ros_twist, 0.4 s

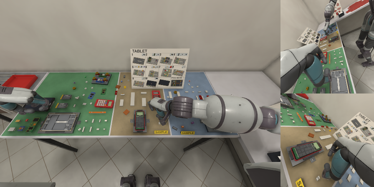R 429 -95 56, -1 1 -100, 84 54 0, 18, tips 24 32 134, 25 85 135, 9 54 93. L 357 476 226, 0 0 -100, -35 94 0, 8, tips 24 -38 133, 26 -79 135, 9 -54 93. Base. Head 0 53. Camera 122 -1 666, 61 0 -80, 0 -100 0

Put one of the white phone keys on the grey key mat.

right_twist: {linear: {x: 0.071, y: -0.156, z: 0.000}, angular: {x: 0.01, y: 0.01, z: -1.53}}
right_gripper: {position: 0.018}
right_thumb: {thumb_x: 0.000, thumb_y: 0.000, thumb_z: 0.000}
right_index: {index_x: 0.000, index_y: 0.000, index_z: 0.000}
right_middle: {middle_x: 0.000, middle_y: 0.000, middle_z: 0.000}
left_twist: {linear: {x: 0.000, y: 0.000, z: 0.000}, angular: {x: 0.00, y: 0.00, z: 0.00}}
left_gripper: {position: 0.009}
left_thumb: {thumb_x: 0.000, thumb_y: 0.000, thumb_z: 0.000}
left_index: {index_x: 0.000, index_y: 0.000, index_z: 0.000}
left_middle: {middle_x: 0.000, middle_y: 0.000, middle_z: 0.000}
cmd_vel: {linear: {x: 0.000, y: 0.000}, angular: {z: 0.000}}
head: {pan: 0.00, tilt: 0.00}
